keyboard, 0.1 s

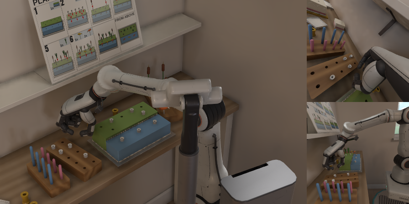R -288 1216 1491, -3 100 -1, -98 -3 20, 9, tips 24 45 155, 25 88 156, 9 61 105, -14 57 94, -30 55 84. Base. Camera 1292, 0 58 81, 100 0 0

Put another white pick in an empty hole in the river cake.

> a7 f5 s4
